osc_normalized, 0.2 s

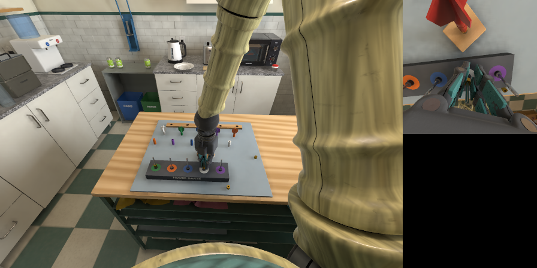R 545 -227 72, -1 0 -100, -75 -66 1, 13. Base. Head -23 41. Camera 128 -33 635, 70 -29 -66, -38 -92 0

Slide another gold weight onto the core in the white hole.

[0.000, -0.001, -0.027, 0.001, 0.004, 0.000, 0.53, 0.000, 0.000, 0.000, 0.000, 0.000]
